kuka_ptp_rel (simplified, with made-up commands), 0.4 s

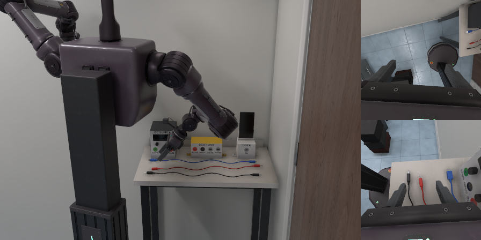R joints 30 28 -49 81 -74 -10 6, 391 -19 78, -21 60 -77, 95 32 0, 66. L joints 5 138 -4 116 -66 43 122, 374 415 451, 0 0 -100, 0 -100 0, 110. Torso joints 866. Base. Camera -1119 -699 874, 87 34 -35, 35 -94 -1

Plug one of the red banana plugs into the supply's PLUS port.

R: PTP_REL {A1 3.00, A2 -2.13, A3 -3.11, A4 -4.53, A5 -1.21, A6 1.90, A7 -3.69}
R: GRIP(26.6)
L: PTP_REL {A1 0.07, A2 -0.03, A3 -0.04, A4 0.07, A5 0.00, A6 -0.04, A7 0.02}
